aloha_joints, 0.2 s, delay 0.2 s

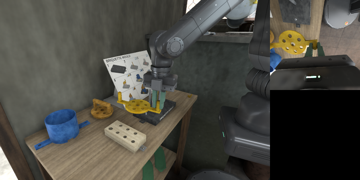R joints -32 28 103 0 49 126, 431 153 151, 0 0 -100, -100 8 0, 15. Torso joints 443. Camera 332 614 418, 36 -84 -41, -92 -39 0
[-0.552, 0.482, 1.799, 0.005, 0.861, 2.197, 0.14, 0.443]

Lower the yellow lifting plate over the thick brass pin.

[-0.353, 0.342, 1.882, 0.006, 0.916, 2.081, 0.00, 0.443]
